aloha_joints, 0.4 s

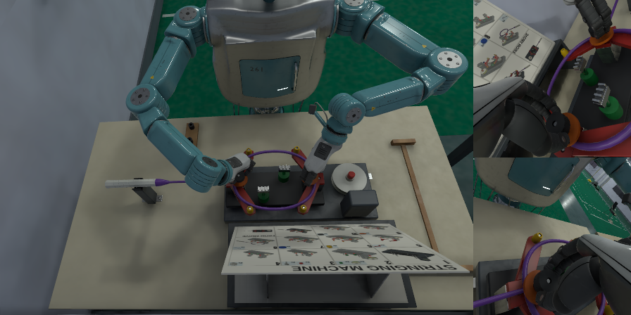R joints 94 26 -81 70 119 -92 -86, 508 -112 181, 0 -1 -100, -66 75 -1, 29, tips 14 25 124, 24 69 125, 6 69 124. L joints 96 44 -87 117 62 -64 46, 507 105 181, 0 1 -100, -84 54 1, 29, tips 16 -25 124, 24 -69 125, 6 -69 125. Torso joints 248. Base. Camera 868 -49 972, -47 -8 -88, 0 100 -9
[1.684, 0.773, -1.524, 2.048, 1.085, -1.120, 0.797, 0.30, 0.016, -0.025, 0.124, 0.024, -0.069, 0.125, 0.006, -0.069, 0.125, 1.641, 0.457, -1.409, 1.222, 2.081, -1.612, -1.499, 0.30, 0.014, 0.025, 0.124, 0.024, 0.069, 0.125, 0.006, 0.069, 0.124, 0.248, 0.000, 0.000, 0.000]

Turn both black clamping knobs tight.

[1.672, 0.762, -1.496, 1.764, 1.741, -0.993, -0.375, 0.13, 0.017, -0.046, 0.118, 0.022, -0.059, 0.123, 0.006, -0.061, 0.122, 1.641, 0.718, -1.448, 1.637, 1.900, -1.122, -0.723, 0.14, 0.018, 0.046, 0.118, 0.022, 0.058, 0.122, 0.005, 0.059, 0.121, 0.248, 0.000, 0.000, 0.000]
